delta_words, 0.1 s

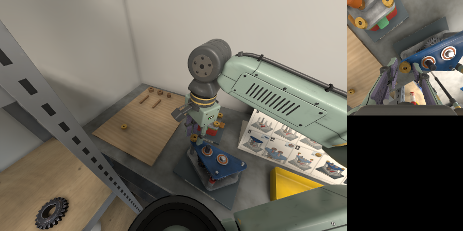R 73 345 264, 0 100 0, 48 0 -88, 35. Base. Head 3 44. Camera 492, 0 69 72, 100 0 0

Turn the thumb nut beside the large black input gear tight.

R ccw 29 B500500500
